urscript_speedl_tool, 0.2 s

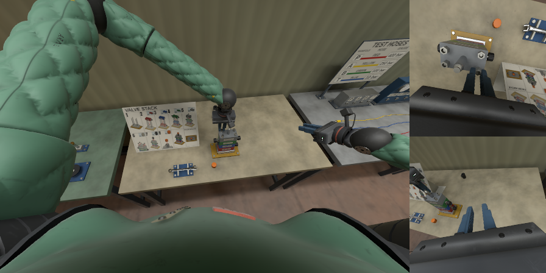R 451 492 388, -38 57 73, 88 0 47, 20. L 91 600 465, 0 100 0, -100 0 -7, 12. Base. Head 1 55. Camera 811, 0 82 57, 100 0 0

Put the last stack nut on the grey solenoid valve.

speedl(in_tool([0.000, 0.000, 0.000, 0.00, 0.00, 0.00]), a=5) # right
rq_move(208) # right
speedl(in_tool([-0.002, -0.007, 0.001, 0.00, 0.01, 2.01]), a=5) # left
rq_move(254) # left
set_base([0.000, 0.000, 0.00])
set_head([0.00, 0.00])
